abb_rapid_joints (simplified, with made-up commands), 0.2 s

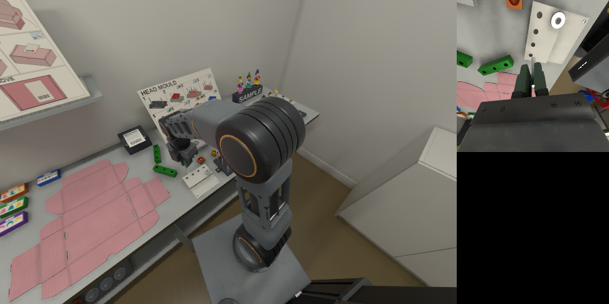R joints -17 7 116 0 58 71, 419 113 119, 0 0 -100, -81 -59 0, 9. Torso joints 367. Base. Head -27 49. Camera 10 132 611, 58 -30 -76, -45 -89 0
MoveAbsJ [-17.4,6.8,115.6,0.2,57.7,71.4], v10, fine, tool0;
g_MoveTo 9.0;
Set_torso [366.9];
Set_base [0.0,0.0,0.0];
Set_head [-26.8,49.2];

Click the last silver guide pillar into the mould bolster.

MoveAbsJ [-12.9,2.4,114.3,0.2,63.6,67.0], v300, fine, tool0;
g_MoveTo 0.0;
